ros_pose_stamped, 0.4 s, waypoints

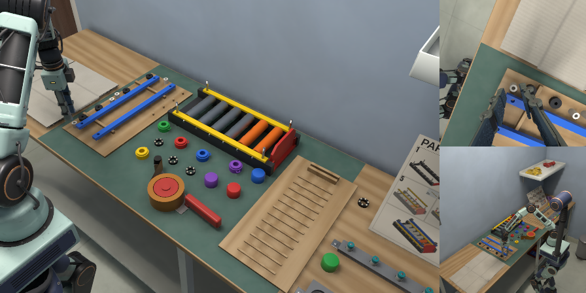R 399 355 80, 0 0 -100, 75 66 0, 30. Base. Camera -100 -663 924, 57 42 -70, 61 -79 2
pose: {position: {x: 0.3987, y: 0.3553, z: 0.0800}, orientation: {x: 0.413, y: 0.911, z: 0.000, w: 0.001}}
gripper: {position: 0.0300}
base: {forward: 0.0000, left: 0.0000, turn_left: 0.000}

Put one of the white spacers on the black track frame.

pose: {position: {x: 0.3978, y: 0.3560, z: 0.0369}, orientation: {x: 0.409, y: 0.912, z: 0.000, w: 0.001}}
base: {forward: 0.0000, left: -0.0001, turn_left: 0.000}
